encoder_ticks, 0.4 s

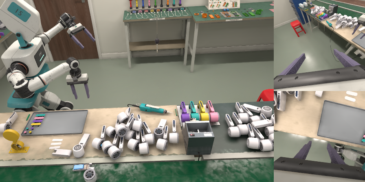R joints 108 59 -96 95 -80 98 -53, 470 -335 868, 0 -1 -100, -100 0 0, 70. L joints 108 50 -70 117 89 -78 39, 492 111 1045, 60 -38 -70, -54 -84 0, 128. Torso joints 203. Base. Camera 827 -1471 1752, 1 79 -61, 100 -6 -6
3272,2714,958,3130,1133,3168,1442,70,3275,2620,1252,3380,3056,1157,2492,128,203,0,0,2048

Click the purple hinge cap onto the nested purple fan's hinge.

3271,2713,958,3128,1133,3168,1441,70,3275,2619,1252,3379,3056,1157,2491,128,203,-97,0,2043
